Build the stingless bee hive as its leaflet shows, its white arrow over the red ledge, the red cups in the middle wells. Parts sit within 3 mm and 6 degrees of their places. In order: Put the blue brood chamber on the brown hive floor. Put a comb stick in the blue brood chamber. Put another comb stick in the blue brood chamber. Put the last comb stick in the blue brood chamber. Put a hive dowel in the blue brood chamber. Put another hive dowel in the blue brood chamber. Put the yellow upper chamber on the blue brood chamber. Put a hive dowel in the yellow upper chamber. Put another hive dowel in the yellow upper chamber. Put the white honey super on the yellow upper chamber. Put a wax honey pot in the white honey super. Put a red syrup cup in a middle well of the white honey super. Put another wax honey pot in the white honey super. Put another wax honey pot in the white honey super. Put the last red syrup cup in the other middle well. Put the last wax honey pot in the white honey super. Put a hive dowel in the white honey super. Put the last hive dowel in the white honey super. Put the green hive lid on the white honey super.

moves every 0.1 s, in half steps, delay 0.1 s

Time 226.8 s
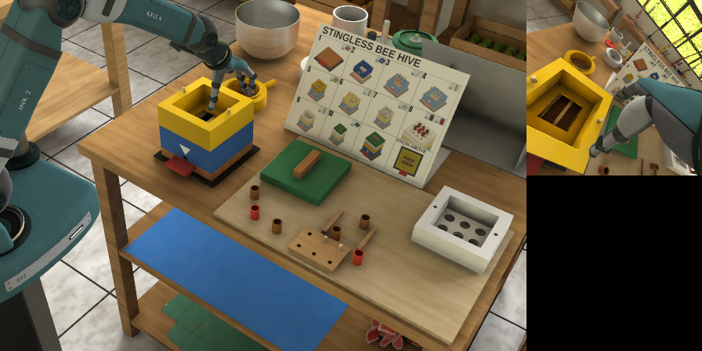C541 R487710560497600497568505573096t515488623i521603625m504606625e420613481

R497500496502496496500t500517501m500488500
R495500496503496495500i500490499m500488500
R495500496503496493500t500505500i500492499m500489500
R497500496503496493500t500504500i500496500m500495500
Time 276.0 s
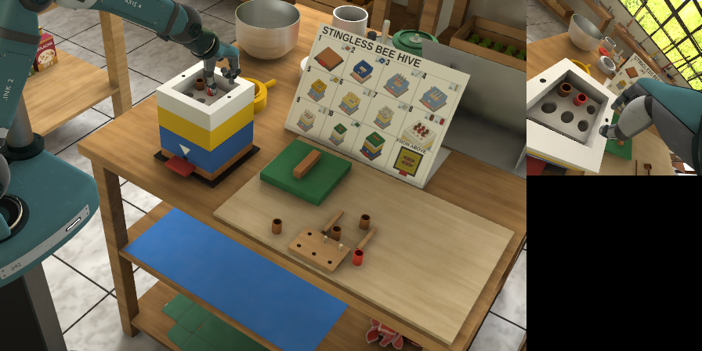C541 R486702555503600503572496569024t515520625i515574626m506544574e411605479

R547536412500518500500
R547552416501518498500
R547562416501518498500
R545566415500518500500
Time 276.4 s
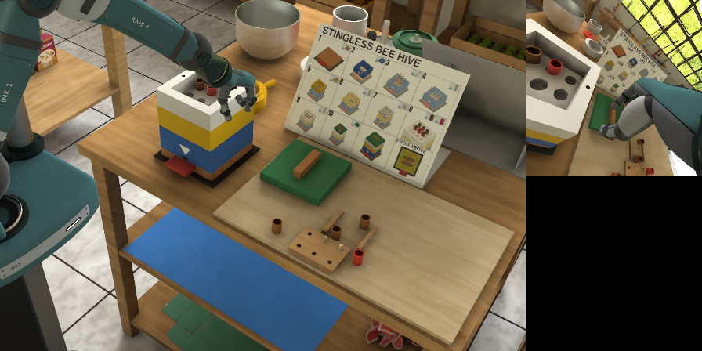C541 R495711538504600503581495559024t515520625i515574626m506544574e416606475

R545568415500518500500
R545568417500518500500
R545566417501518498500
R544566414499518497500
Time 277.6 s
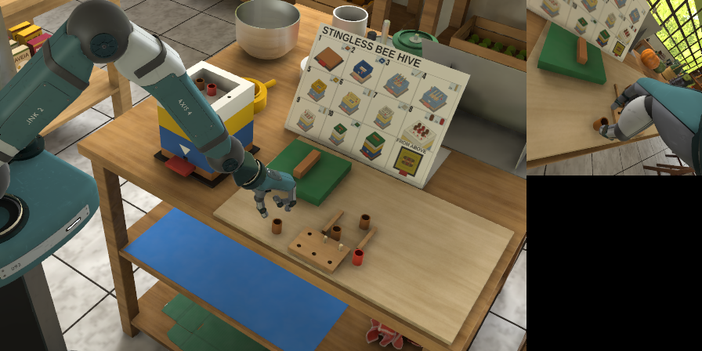C541 R516746499505600502595495532024t515520625i515574626m506544574e440622470

R503508495
hold
hold
R501512498501500498500
R504524497
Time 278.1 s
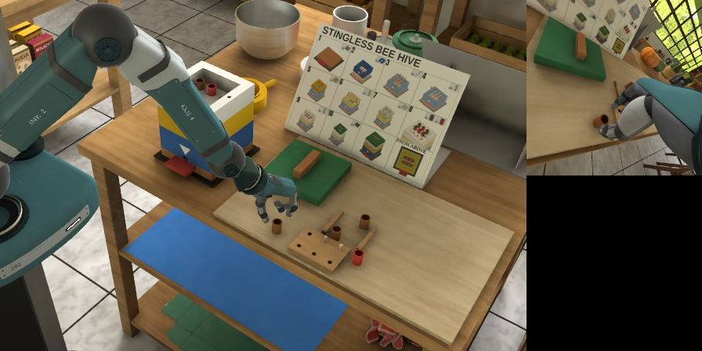C541 R516747499505600502595495531024t515520625i515574626m506544574e442623470

R503528499
R501524498
R498514499500500500500
hold
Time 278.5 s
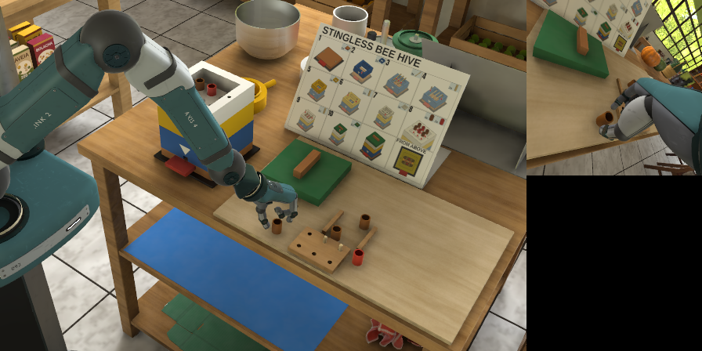C541 R517752499505600502595494531024t515520625i515574626m506544574e444626471

hold
Rt500506500i499494500
hold
Rt500506500i500494500
Rt500505500i500493500
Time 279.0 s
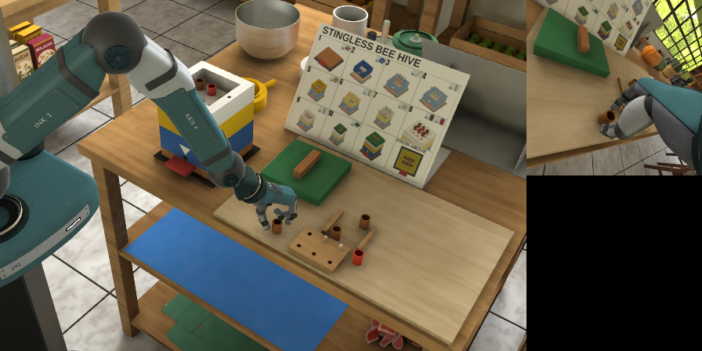C541 R517752499505600502595494531017t515525625i515569626m506544574e444626471

Rt500505500i500493500
Rt500505500i500493500
Rt500505500i501493500
Rt500502499i501496499
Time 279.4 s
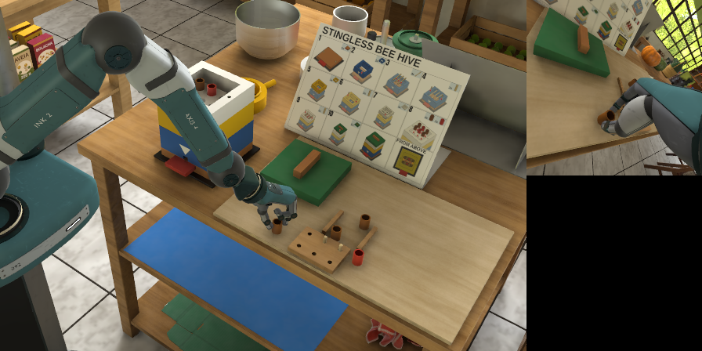C541 R517752499505600502595494531010t515529625i515563626m506544574e444626471

Rt500506498i501492497m500500498
Rt501508497i501491496m500500497
Ri501492498
Rt501510498i501492498m500500497
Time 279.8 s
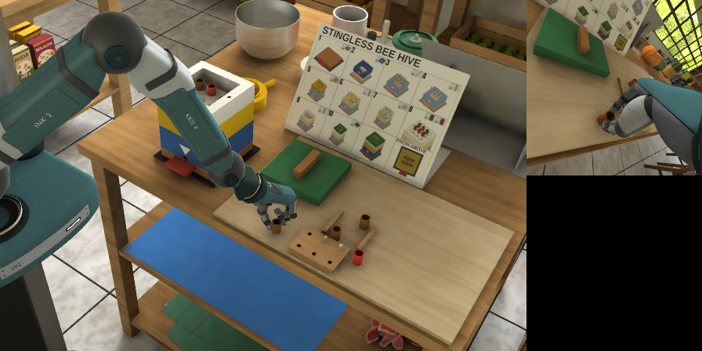C541 R517752499505600502595494531009t515529624i515561625m506544572e444626471

Rm500500497
Rm500500497
hold
R500496500t501509498m500500497
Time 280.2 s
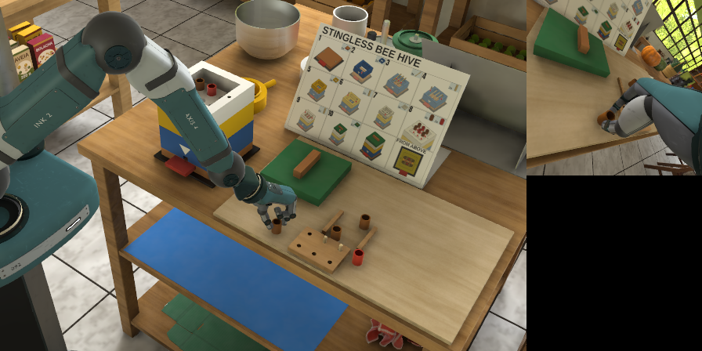C541 R517752499505600502595494531009t515529625i515561626m506544569e444626471

R500492500
R498482504
R496472509500498500500m500500497
R490462522500496500500
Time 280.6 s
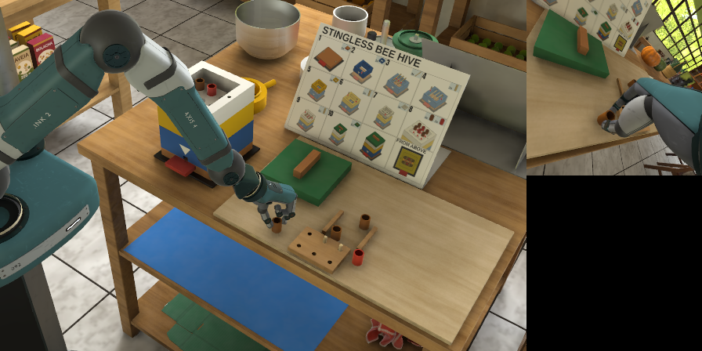C541 R516750499505600502595494531009t515529625i515561626m506544566e442624471

R483452536500492500500
R477440553500488500500m500501498
R470432566500486500500
R466428575500484500500
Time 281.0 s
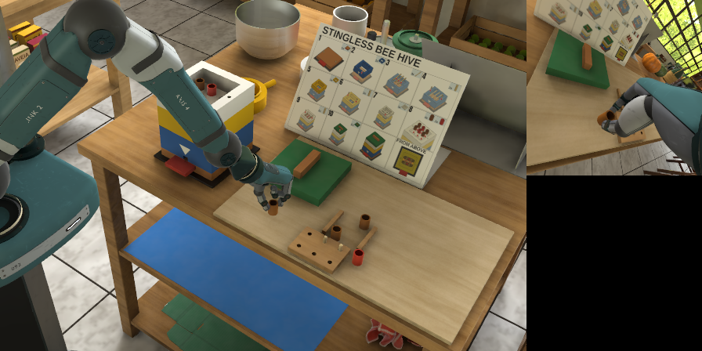C541 R513739507505600502593494537009t515529625i515561626m506545563e434617473

R464426578499482502500
R463424580499482502500
R463424580500484500500
R462426579502484501500
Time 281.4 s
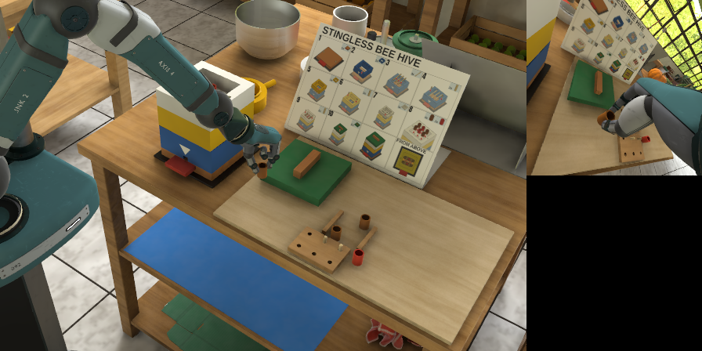C541 R506724523505600502587495549009t515529625i515561626m506545563e424610474

R462426579502484501500
R463426580500484500500
R463426580500484500500
R462430577500484500500
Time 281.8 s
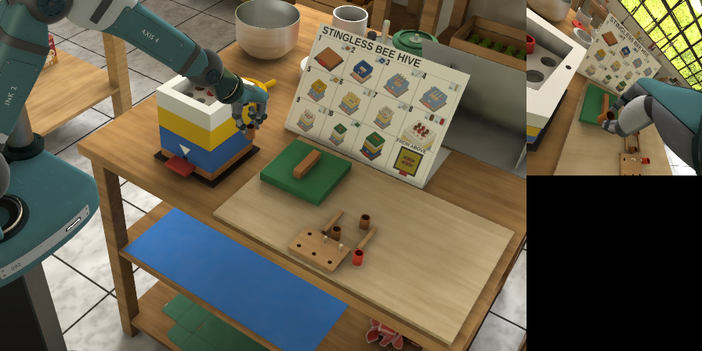C541 R498709538505600503581494558009t515529625i515561626m506545563e415606475

R463438576500484500500
R463454576500484500500
R463474580500484500500
R462490579502486501500
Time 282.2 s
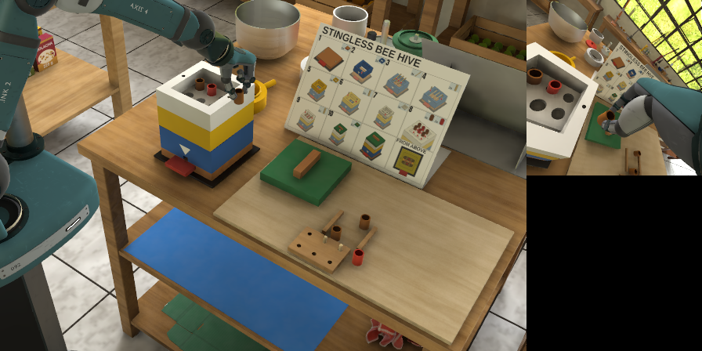C541 R491697554505600503574494567009t515529625i515561626m506545563e412606478

R465500572502488501500
R472510558500490500500
R480522541500492500500
R485536526
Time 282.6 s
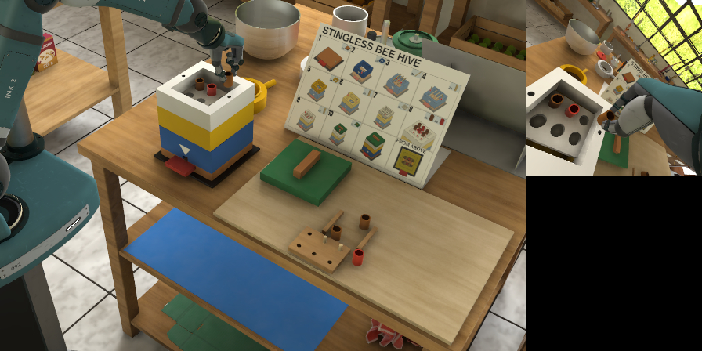C541 R485698567504600503568495573009t515529625i515561626m506545563e413608484

R491546514500498500500
R496544505
R499534502
R498522499
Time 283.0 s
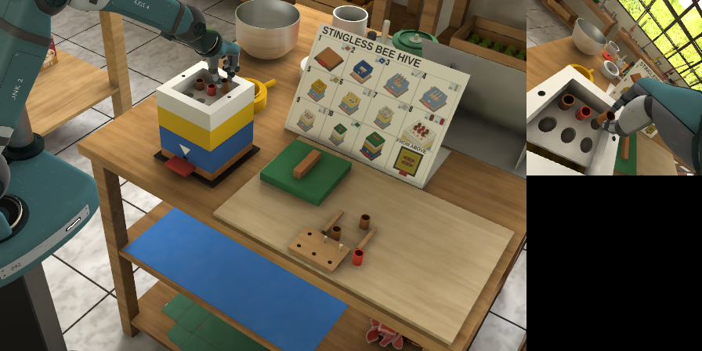C541 R484707569504600503567495575009t515529625i515561626m506545563e415611487

hold
hold
hold
R500500500
R498504499499500502500
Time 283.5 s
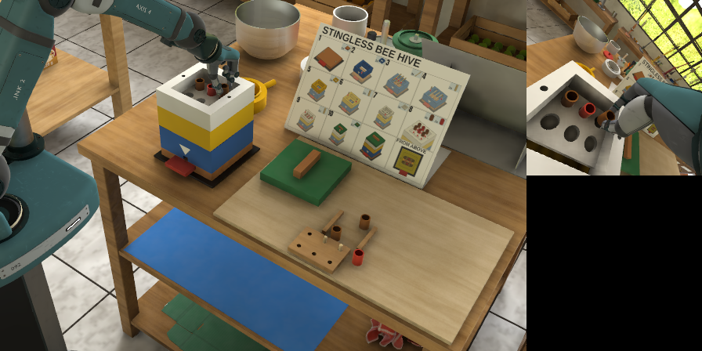C541 R484709569504600504567495574009t515529625i515561626m506545563e415611488

R498506499
R498508499
R498508499
R500510500
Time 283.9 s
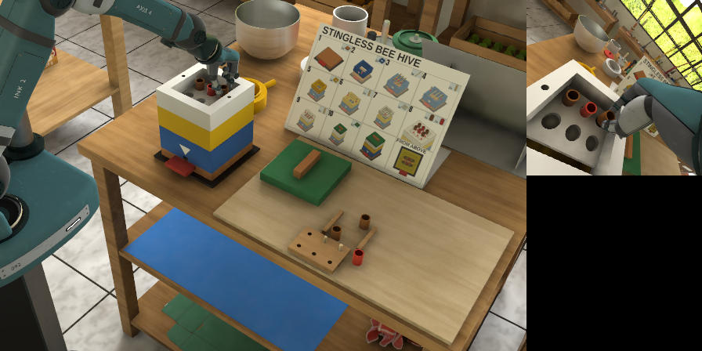C541 R483710569503600503567496574009t515529625i515561626m506545563e415612488

R500510500
R501510498
hold
R500502500
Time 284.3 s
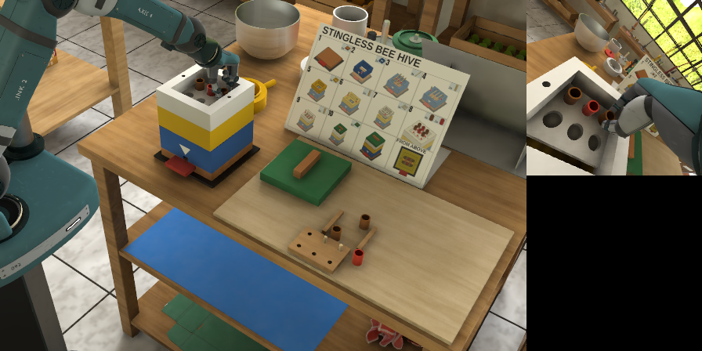C541 R483712569503600503567496574009t515529625i515561626m506545563e416612489

hold
hold
hold
Rt501505499i501496499
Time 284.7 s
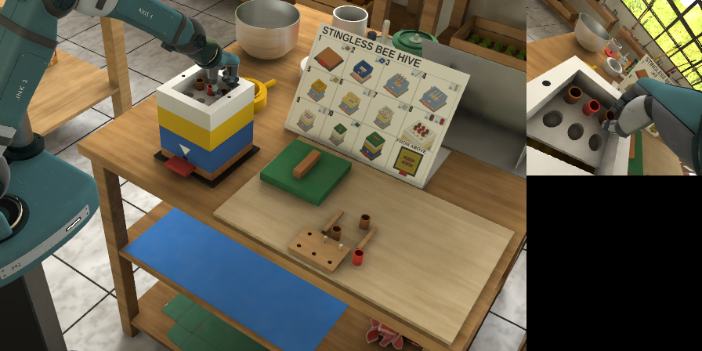C541 R483712569503600503567496574009t515529625i515561626m506545563e416612489

Rt500499500i500499500
Rt500498500i500502500
Rt500496500i500504500
Rt500496500i500507500m500500502
Ri500505500m500498506
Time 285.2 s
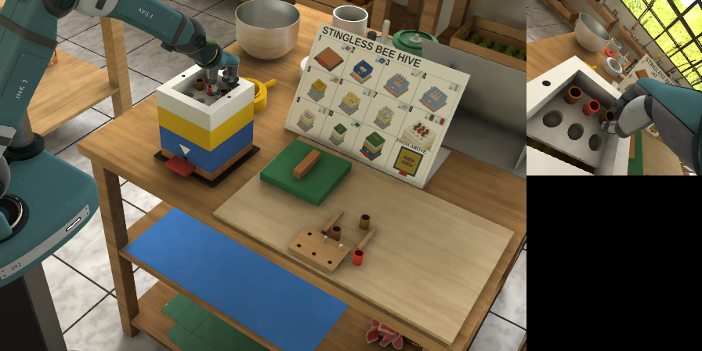C541 R483712569503600503567496574014t515526625i515564626m506545563e416612489

Rt500500499m500499504
Rt500501500m500499507
R499500497
Rm500500505
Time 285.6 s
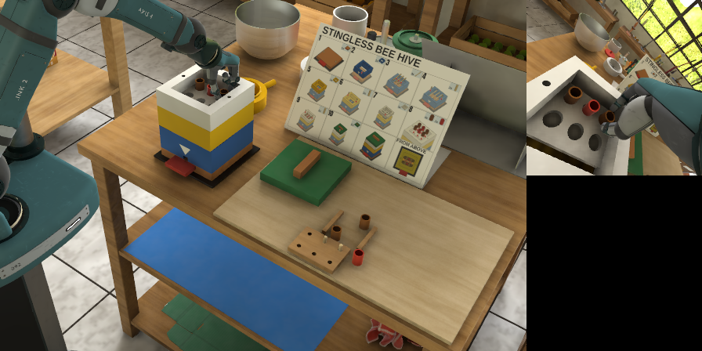C541 R483712569503600503567496574016t515525624i515569626m506543570e416612489

Ri500499500
R498500499m500500502
R496496498
R498490499m500500501
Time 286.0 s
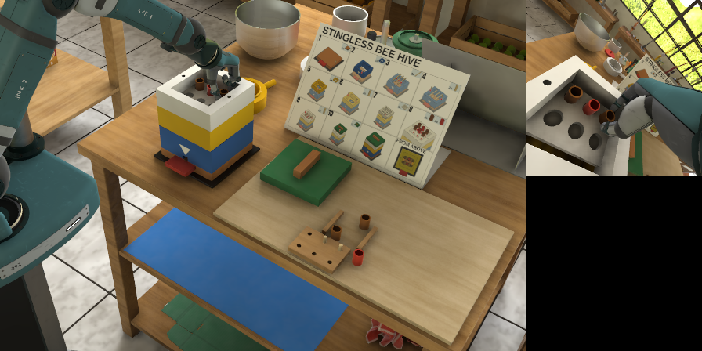C541 R483712569503600503567496574016t515525625i516568626m506543573e416612489

R499482497
R501476498
R501468498t500494500i500506500
R506460496500502500500
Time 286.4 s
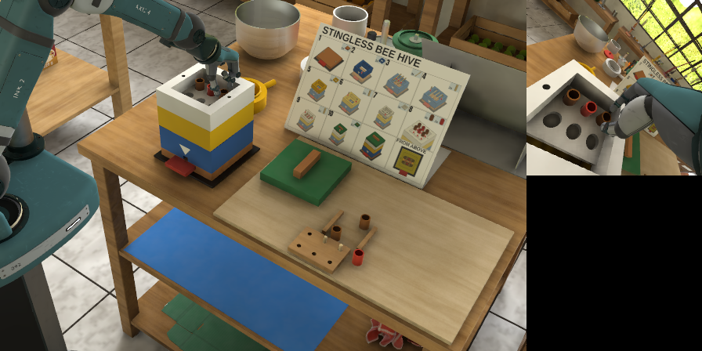C541 R483707569503600503567496574017t515524625i516569626m506543574e414610487

R515462487500504500500
R529472476500506500500
R546486465500510500500
R564502451498512499500
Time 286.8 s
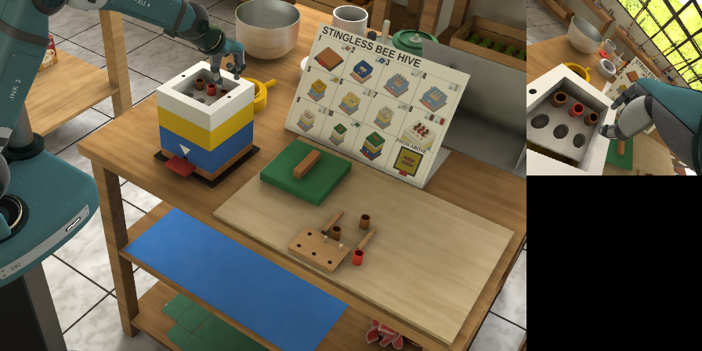C541 R489701564503600503570496571024t515520625i516574626m506543574e415609484

R575518441498514499500
R582534435497514496500
R584544432497514496500
R584548432497512496500
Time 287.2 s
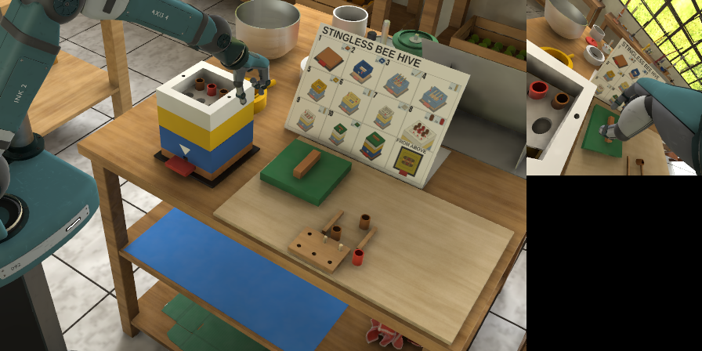C541 R505708552505600501577496564024t515519625i516574626m506543574e422613483

R583548434495512496500
R583550434495510496500
R584548432495510496500
R584548432495510496500
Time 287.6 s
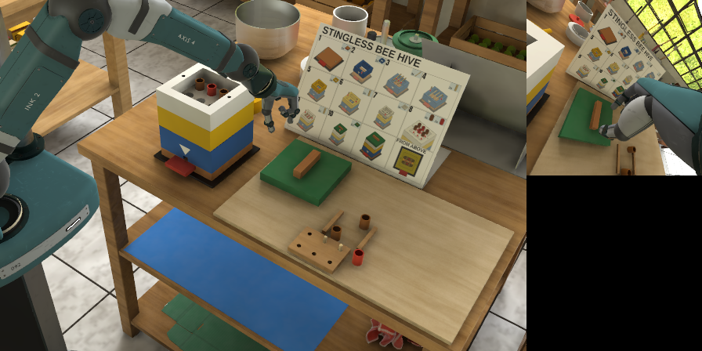C541 R522718539507600498581496558024t515519625i516574626m506543574e433620482

R584548432495510496500
R583548434495508496500
R581548433495508496500
R581548433495508496500
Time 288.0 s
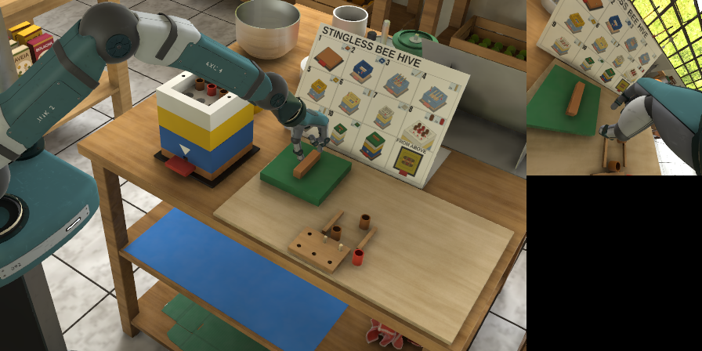C541 R539728526509599494585496553024t515519625i516574626m506543574e444629479

R581548433495510496500
R581548435497510496500
R577546437497510496500
R572540444497508496500
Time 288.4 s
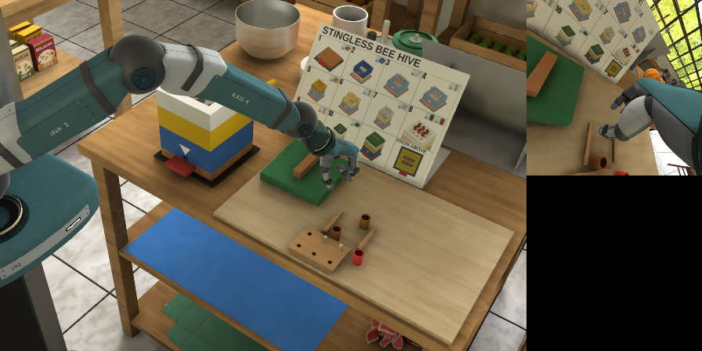C541 R555738513510599491588496547024t515519625i516574626m506543574e454643476

R559536451499508497500
R547534463499506497500
R533530474499504497500
R522524482
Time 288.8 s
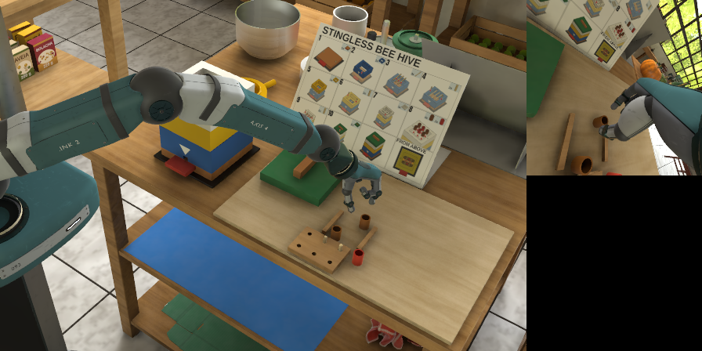C541 R566745505510599489590496544024t515519625i516574626m506543574e460654473

R512514488501502498500
R504506495
hold
hold
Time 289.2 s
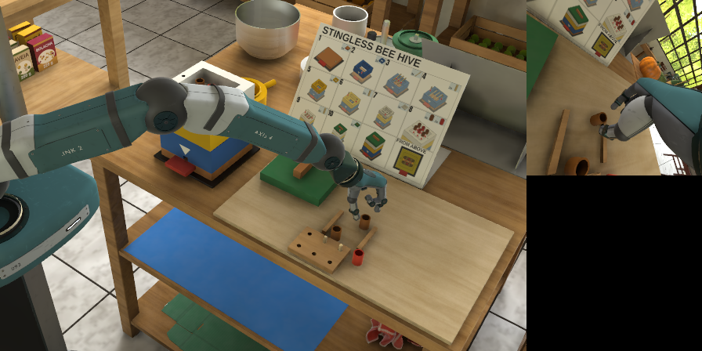C541 R567747504511599490590495543024t515519625i516574626m506543574e461657472

R501512503
R503524504
R501528503
R499524502
hold
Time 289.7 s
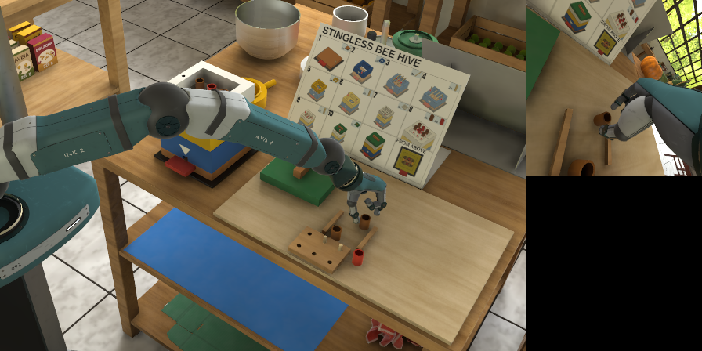C541 R568751504511599490590495543024t515519625i516574626m506543574e462660473

R500504500
hold
Rt500507500i499493500
hold
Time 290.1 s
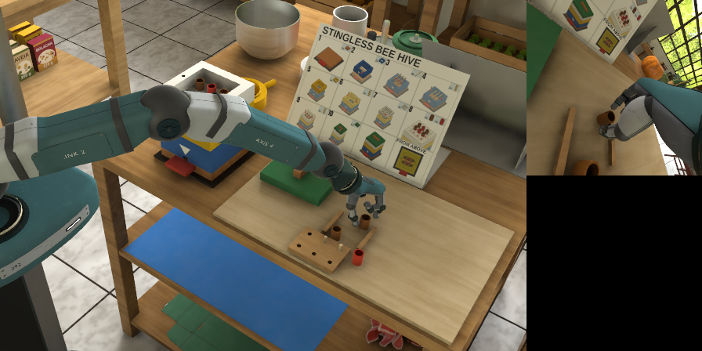C541 R568752504511599490590495543023t515520625i515573626m506543574e462661473

Rt500507500i500493500
Rt500506500i500492500
Rt500505500i501492500
Rt500505500i501492500
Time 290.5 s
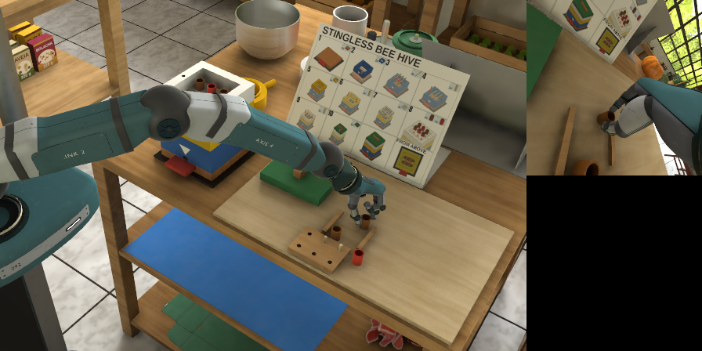C541 R568752504511599490590495543010t515528625i515564626m506543574e462661473

Rt500502499i501495499
Rt501506498i501492497m500500499
Rt501509497i501491496m500500497
Ri501492497
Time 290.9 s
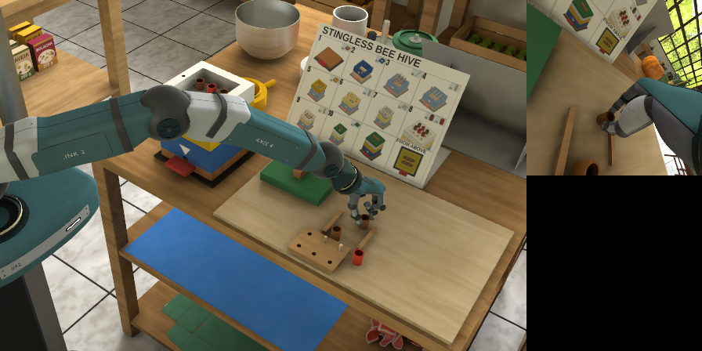C541 R568752504511599490590495543009t515528625i515561626m507544573e462661473

Rt500511498i501491498m500500497
Rt500509498m500500497
R500500500t500509498m500500497
hold
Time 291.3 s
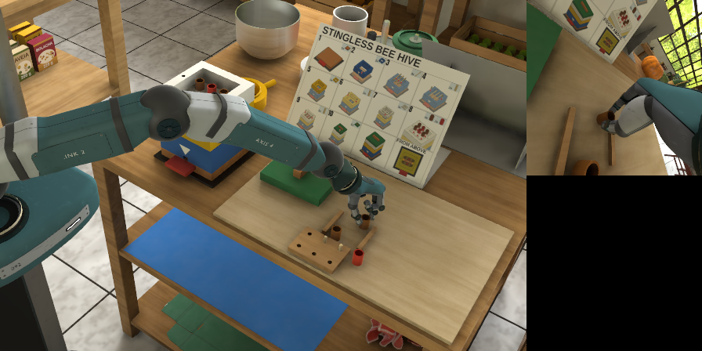C541 R568752504511599490590495543009t515529625i515562626m507544569e462661473

Rm500500497
R500496500
R500492500
R497482501m500500497
R495472502
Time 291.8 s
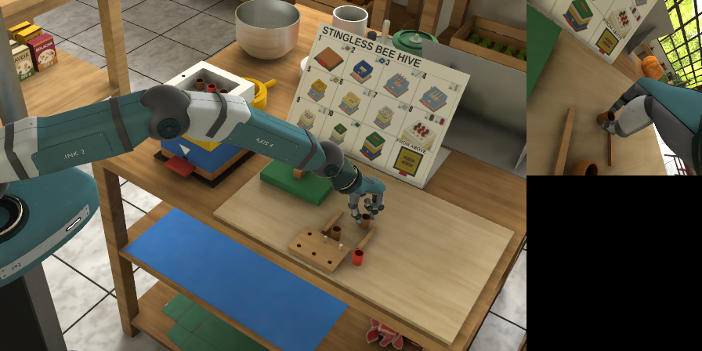C541 R568751504511599490590495543009t515529625i515562626m507544566e462660473

R485462508500498500500
R469458518500496500500m500501498
R452452530500492500500
R436450540499490502500
